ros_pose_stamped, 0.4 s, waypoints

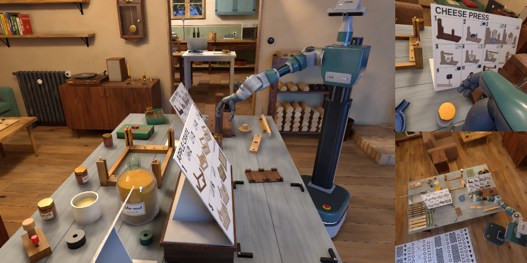R 685 -342 174, 36 -1 -93, -1 -100 0, 61, tips 15 9 124, 24 85 125, 6 84 126, -10 40 66, -21 40 59. Base. Camera 1734 428 656, -68 -62 -40, -67 74 -1
pose: {position: {x: 0.6850, y: -0.3422, z: 0.1738}, orientation: {x: 0.983, y: -0.005, z: 0.185, w: 0.002}}
gripper: {position: 0.0608}
thumb: {thumb_x: 0.0145, thumb_y: 0.0087, thumb_z: 0.1244}
index: {index_x: 0.0237, index_y: 0.0847, index_z: 0.1251}
middle: {middle_x: 0.0063, middle_y: 0.0844, middle_z: 0.1255}
ring: {ring_x: -0.0098, ring_y: 0.0398, ring_z: 0.0664}
little: {little_x: -0.0210, little_y: 0.0396, little_z: 0.0594}
base: {forward: 0.0000, left: 0.0000, turn_left: 0.000}

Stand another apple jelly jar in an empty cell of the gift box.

pose: {position: {x: 0.7010, y: -0.3652, z: 0.1103}, orientation: {x: 0.955, y: -0.232, z: 0.181, w: 0.047}}
gripper: {position: 0.0603}
thumb: {thumb_x: 0.0146, thumb_y: 0.0081, thumb_z: 0.1243}
index: {index_x: 0.0237, index_y: 0.0849, index_z: 0.1251}
middle: {middle_x: 0.0063, middle_y: 0.0845, middle_z: 0.1256}
little: {little_x: -0.0208, little_y: 0.0396, little_z: 0.0593}
base: {forward: -0.0001, left: -0.0001, turn_left: 0.000}
